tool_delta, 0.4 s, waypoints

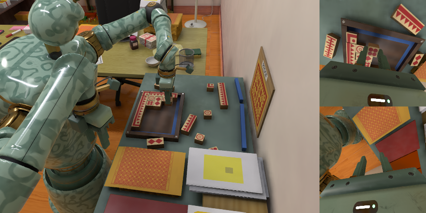R -189 470 393, 0 100 -1, 87 0 -49, 39. L -1 637 743, 1 100 -1, -17 0 -99, 30. Base. Camera 1511, -4 68 74, 100 6 0

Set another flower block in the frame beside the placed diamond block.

R500500500 L482504501500499499470
